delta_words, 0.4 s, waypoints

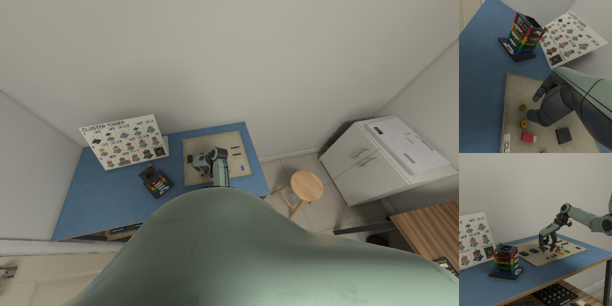R -172 880 417, 0 100 0, -94 0 33, 12, tips 19 34 149, 20 78 151, 8 53 90, -13 48 79. Base. Camera 941, 0 85 53, 100 0 0

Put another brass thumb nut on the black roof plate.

R left 4 down 38 near 11 ccw 1 close 1t499500500i500500500m500500500r500500500 B500500500
